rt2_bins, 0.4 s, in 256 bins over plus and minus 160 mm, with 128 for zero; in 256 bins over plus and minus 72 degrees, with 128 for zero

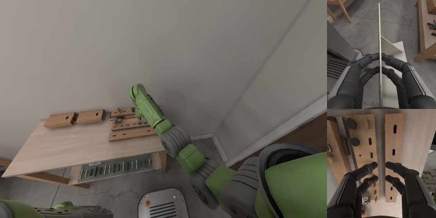R 567 54 971, 2 4 -100, -100 2 -1, 17, tips 19 -16 147, 18 16 146, -18 16 147, -18 -16 147. L -10 454 666, -71 -18 -68, -23 97 -2, 0, tips 19 3 145, 18 -9 145, -18 -9 145, -18 3 144. Base. Camera 110 -11 1592, 65 -12 -75, -17 -98 0

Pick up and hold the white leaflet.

0 128 128 128 128 128 128 221 128 128 128 128 128 128 128 128 128 128 128 128 115 74 71 129 128 111 255 128 128 128 128 128 128 128 128 128 128 128 128 128 128 128
